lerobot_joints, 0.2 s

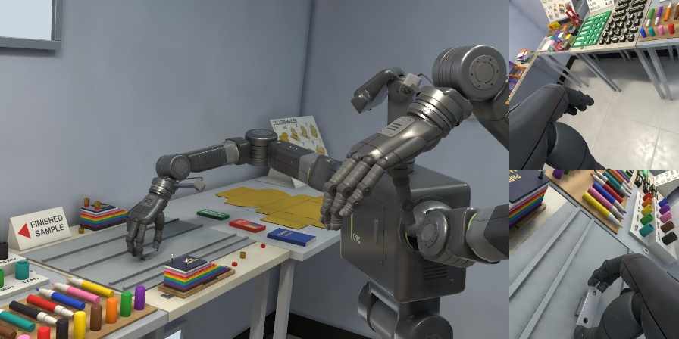R joints 115 68 -114 97 108 -46 -21, 525 -323 32, 0 1 -100, 75 66 0, 54, tips 15 13 124, 24 81 126, 6 81 125, -10 40 63, -21 39 57. L joints 19 112 24 88 110 -89 6, 382 493 354, 0 0 -100, -100 0 0, 96, tips 15 12 123, 21 -106 124, 4 -106 125, -13 -107 122, -28 -104 102. Torso joints 212. Base. Camera 788 1195 556, -32 -93 -19, -95 31 10
{"right_j1.pos": 114.6, "right_j2.pos": 68.3, "right_j3.pos": -114.4, "right_j4.pos": 96.8, "right_j5.pos": 108.2, "right_j6.pos": -45.8, "right_j7.pos": -20.6, "right_grip.pos": 56, "right_thumb_x.pos": 15.2, "right_thumb_y.pos": 12.6, "right_thumb_z.pos": 124.5, "right_index_x.pos": 23.6, "right_index_y.pos": 81.2, "right_index_z.pos": 125.7, "right_middle_x.pos": 5.9, "right_middle_y.pos": 81.3, "right_middle_z.pos": 125.5, "right_ring_x.pos": -9.7, "right_ring_y.pos": 40.4, "right_ring_z.pos": 63.0, "right_little_x.pos": -21.0, "right_little_y.pos": 39.4, "right_little_z.pos": 56.6, "left_j1.pos": 19.5, "left_j2.pos": 112.0, "left_j3.pos": 24.0, "left_j4.pos": 87.6, "left_j5.pos": 110.1, "left_j6.pos": -88.8, "left_j7.pos": 6.5, "left_grip.pos": 100, "left_thumb_x.pos": 15.0, "left_thumb_y.pos": 12.0, "left_thumb_z.pos": 123.1, "left_index_x.pos": 21.1, "left_index_y.pos": -105.6, "left_index_z.pos": 124.2, "left_middle_x.pos": 4.0, "left_middle_y.pos": -106.2, "left_middle_z.pos": 125.3, "left_ring_x.pos": -12.6, "left_ring_y.pos": -106.9, "left_ring_z.pos": 121.5, "left_little_x.pos": -28.2, "left_little_y.pos": -104.4, "left_little_z.pos": 102.2, "t1.pos": 212.2, "forward.pos": 0.0, "left.pos": 0.0, "turn_left.pos": 0.0}

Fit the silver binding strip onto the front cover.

{"right_j1.pos": 122.3, "right_j2.pos": 68.6, "right_j3.pos": -116.7, "right_j4.pos": 99.5, "right_j5.pos": 103.6, "right_j6.pos": -48.7, "right_j7.pos": -8.1, "right_grip.pos": 40, "right_thumb_x.pos": 16.3, "right_thumb_y.pos": 25.9, "right_thumb_z.pos": 123.3, "right_index_x.pos": 23.6, "right_index_y.pos": 73.0, "right_index_z.pos": 124.5, "right_middle_x.pos": 5.9, "right_middle_y.pos": 73.7, "right_middle_z.pos": 124.4, "right_ring_x.pos": -9.7, "right_ring_y.pos": 40.4, "right_ring_z.pos": 60.7, "right_little_x.pos": -20.7, "right_little_y.pos": 40.0, "right_little_z.pos": 54.5, "left_j1.pos": 19.5, "left_j2.pos": 112.0, "left_j3.pos": 24.0, "left_j4.pos": 87.5, "left_j5.pos": 110.1, "left_j6.pos": -88.8, "left_j7.pos": 6.5, "left_grip.pos": 100, "left_thumb_x.pos": 15.0, "left_thumb_y.pos": 12.0, "left_thumb_z.pos": 123.1, "left_index_x.pos": 21.1, "left_index_y.pos": -105.6, "left_index_z.pos": 124.2, "left_middle_x.pos": 4.0, "left_middle_y.pos": -106.2, "left_middle_z.pos": 125.3, "left_ring_x.pos": -12.6, "left_ring_y.pos": -106.9, "left_ring_z.pos": 121.5, "left_little_x.pos": -28.2, "left_little_y.pos": -104.4, "left_little_z.pos": 102.2, "t1.pos": 212.1, "forward.pos": 0.0, "left.pos": 0.0, "turn_left.pos": 0.0}
